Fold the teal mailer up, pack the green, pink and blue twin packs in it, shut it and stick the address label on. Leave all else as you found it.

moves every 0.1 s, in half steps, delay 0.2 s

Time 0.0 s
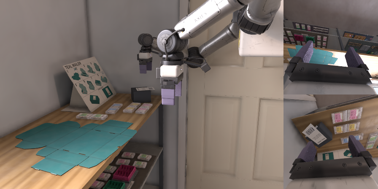C515 R505569642500600500467500406094e580552659 L521559455500600500467500406094e580469419

hold
B500500505
B500500516
B500500532
B500500548
B500500561
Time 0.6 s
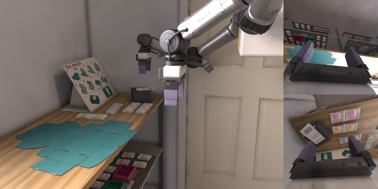C515 R503569638500600500470500405094e578552658 L524559452500600500470500405094e582469418

B500500569
B500500573
B500500572
B500500568
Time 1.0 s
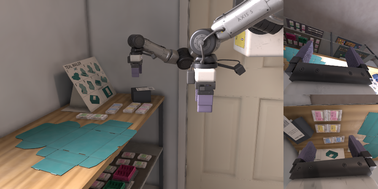C515 R491569613500600500487500401094e562552648 L545559434500600500487500401094e606469412

B500500560
B500500548
B500500534
B500500517
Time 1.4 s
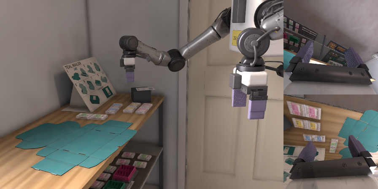C515 R483569585500600500506500400094e546552632 L569559420500600500506500400094e635469410

B505498505
B516493499
B529486499
B542480499
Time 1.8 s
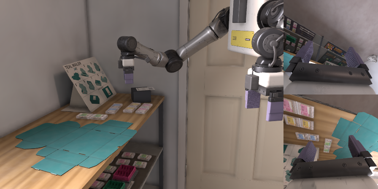C515 R481570579500600500511500401094e541552626 L575559417500600500511500401094e644469410

B551477500
B555475500
B554475500
B549478500
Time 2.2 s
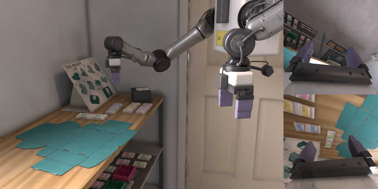C515 R462569586500600500510500401094e525552632 L556559424500600500510500401094e627469416

B541482500
B526488500
hold
hold
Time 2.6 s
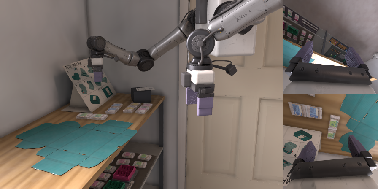C515 R441569593500600500510500401094e503552639 L535559431500600500510500401094e605469423

hold
hold
hold
hold
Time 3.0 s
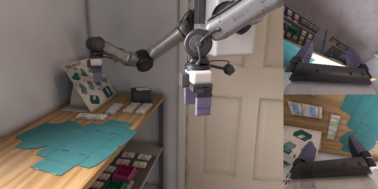C515 R441570592500600500510500401094e501552640 L535559431500600500510500401094e603469424

hold
hold
hold
hold
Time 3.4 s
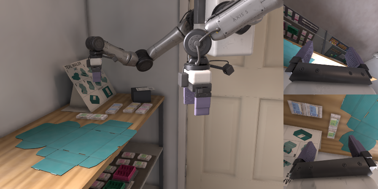C515 R441569593500600500510500401094e501552640 L535559431500600500510500401094e603469424

hold
R516506488501506504460e505506505 L465510507501506504460
R532512474500512506460e509510513 L429520516502512507460
R545518465502516509460e510510515 L403528521502516509460
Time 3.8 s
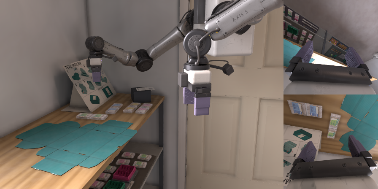C515 R441569593500600500510500400094e501552640 L534559431500600500510500401094e603469424

R551520460501518511460e508506517 L394530522501516511460
R554522455501518511461e506504514 L392532524501518513463
R556522455501518511500e501500511 L392532524501518513500
R556520457501518511500e498496508 L390530523501518513500
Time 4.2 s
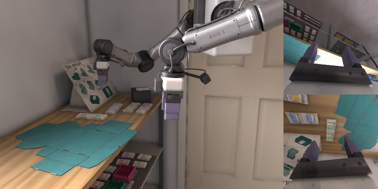C515 R451573585492600502498502400069e502554643 L514565436493600502499502400067e594489419

R554520457501520513500e495494503 L390530523501518511500
R554520457501520511500e493490496 L390530523501518511500
R554522455501518511500e491488489 L390532523501518513500
R556520455501518511500e488486484 L390530523501518513500
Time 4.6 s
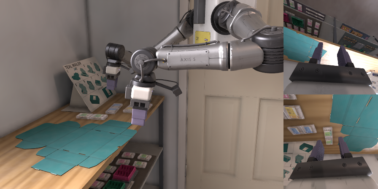C515 R462578575484599505484502401044e502554645 L492572441486599505485503401044e580518421

R556520455501520511500e486486477 L390530523501518513500
R556520457501520511500e483484470 L390530523501518513500
R554520457503518511500e483484464 L390530523501518513500
R556522457503518511500e485484458 L390530523501518513500
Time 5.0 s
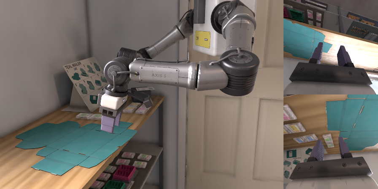C515 R473582566477597509470502405044e500551642 L469578446479597509472503404044e562534430

R554524457501518511500e486482454 L390530523501518513500
R543532466500514508500e492488462 L397534521501516513500
R529542479500510506500e503504474 L407540520501514513500
R515546492 L440554512500510508500
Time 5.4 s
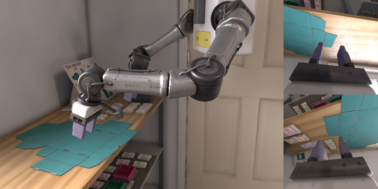C515 R484587557471595514458500409044e496548633 L446585452473595514460502408044e543540442

R505542497500502500500 L474560503
R502526501 L495540496
L499514498
hold
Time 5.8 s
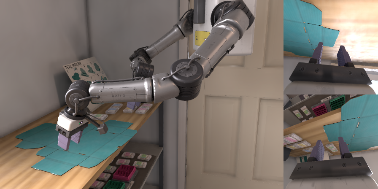C515 R487596555469594516455500411044e498550630 L436596454470594516455501411044e531543453

R498498499 L501500498
hold
hold
hold
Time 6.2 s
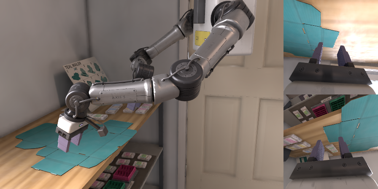C515 R487596555469594515455500411044e498550630 L436596454469594516455500411044e531543454

L501500498
hold
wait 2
R500504500 L500504500
R500518500e498516499 L500518500e501514498
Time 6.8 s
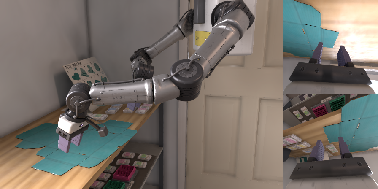C515 R487596555469594515455500411044e498550630 L436596454469594516455500411044e531543453

R500536500e498534499 L500536500e501532498
R502548501e500546500 L500548500e500544500
R500550500e502546501 L500550500e499546502
R500550500e502546501 L499548502e499546502
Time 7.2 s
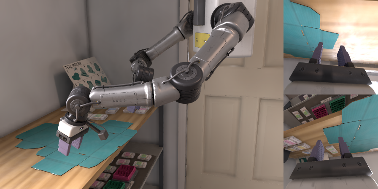C515 R487600555469594515455500411044e498554630 L436600454470594516455500411044e531547453

R500540500e500542500 L500540500e501544498
R500524500e496532501 L500524500e502534494
hold
hold
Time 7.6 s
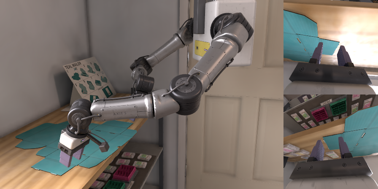C515 R487610555469594515455500411044e498563630 L436610454469594516455500411044e531556454

hold
hold
hold
R500520494 L503522505
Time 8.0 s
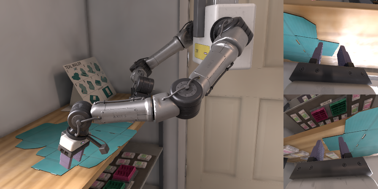C515 R487611555469594515455500411044e498565630 L436611454469594516455500411044e531558453

R497540487 L506540508
R497544489 L506544508
R499532496 L505532504
R499516498 L499516502
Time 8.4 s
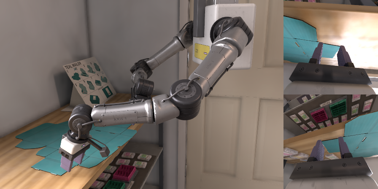C515 R486615554469594515455500411044e499567628 L436615455469594516455500411044e531560454

L499506502
hold
hold
R497506495 L502506507
R495506488 L503506511
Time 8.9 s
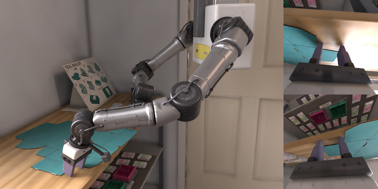C515 R486619553469594515455500411043e500568627 L437619455470594515455500411044e531561455

R492506485 L503506511
R492506485
R493506490
R496504493
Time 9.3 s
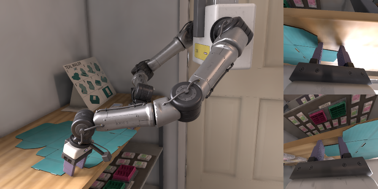C515 R486619552470594515455500411042e500568626 L437619456470594515455500411043e532561455

R495500495
R495494495
R496486493
R496480491
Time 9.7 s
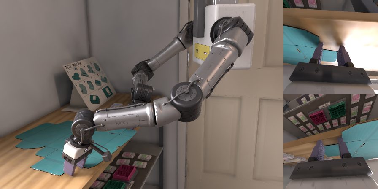C515 R485619551470594516455501411042e500568625 L437619456469594515455500411043e532561455

R495474488e491484493
R494472486e490482491
R492468483
R491468479
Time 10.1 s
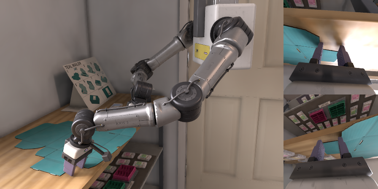C515 R485615550470594516455501411041e499566624 L437619456469594515455500411042e532561455

R488470476
R487474471
R484478467
R481484457
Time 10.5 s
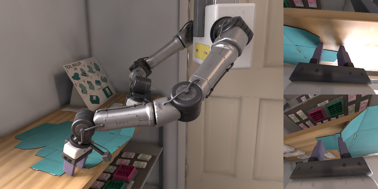C515 R483608547470594516455501411041e497563622 L437619456469594515455500411042e532561455

R477496450
R475502449
R476506452
R478512452
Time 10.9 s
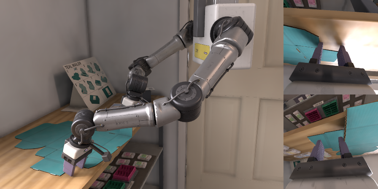C515 R479606538470594515455500411043e497561615 L437619456469594515455500411043e532561455

R480524459e509492453
R483532464
R485536473
R491538481
